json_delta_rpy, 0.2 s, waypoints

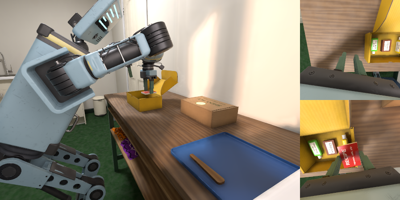R 478 -50 116, -1 0 -100, 9 -100 0, 55. L 475 254 181, 18 0 -98, -24 -97 -4, 24. Base. Camera 111 -840 297, 41 87 -26, 90 -43 -3

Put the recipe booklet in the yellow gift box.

{"right": {"position": {"x": 4.7, "y": 58.5, "z": -5.1}, "rotation": {"roll": 0.0, "pitch": -0.2, "yaw": -3.2}, "grip": 0.47}, "left": {"position": {"x": -0.1, "y": 0.1, "z": -0.6}}, "base": {"forward": -0.1, "left": -0.1, "turn_left": 0.0}}
